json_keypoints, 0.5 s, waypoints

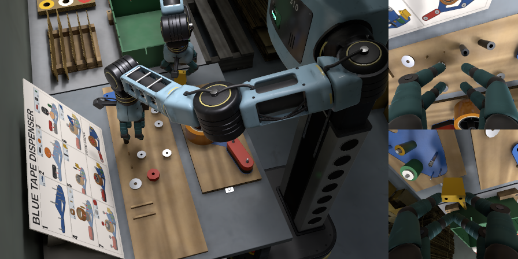R 324 -215 123, -11 -32 -94, 94 -35 1, 30, tips 19 -23 130, 19 23 131, -19 6 126, -19 -6 126. L 500 -35 96, -1 0 -100, -26 -97 0, 25, tips 19 20 131, 19 -20 131, -19 -21 131, -19 20 131. Base. Camera 525 728 1063, -15 -59 -79, -97 26 -1
{"right": {"points": [337.7, -176.9, 235.9, 300.6, -206.5, 122.9, 347.2, -224.1, 123.2], "thumb": [18.5, -22.6, 130.3], "index": [18.6, 23.4, 131.1], "middle": [-18.6, 6.1, 126.1], "ring": [-18.6, -6.0, 125.9]}, "left": {"points": [501.7, -35.0, 216.0, 494.7, -56.3, 96.0, 506.3, -13.1, 96.0], "thumb": [18.6, 20.4, 131.2], "index": [18.6, -20.5, 131.0], "middle": [-18.6, -20.6, 130.9], "ring": [-18.6, 20.2, 131.3]}, "base": [0.0, 0.0, 0.000]}

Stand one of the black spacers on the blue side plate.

{"right": {"points": [291.9, -164.3, 227.3, 274.4, -205.0, 114.4, 309.2, -204.8, 114.3], "thumb": [18.5, -5.2, 124.5], "index": [18.6, -2.5, 121.2], "middle": [-18.6, -0.1, 123.2], "ring": [-18.6, 0.4, 123.2]}, "left": {"points": [511.6, -61.5, 203.4, 505.7, -83.2, 83.5, 517.2, -40.3, 83.3], "thumb": [18.5, 20.5, 131.1], "index": [18.6, -20.6, 131.0], "middle": [-18.6, -20.7, 130.8], "ring": [-18.6, 20.3, 131.3]}, "base": [-0.2, 0.1, 0.000]}
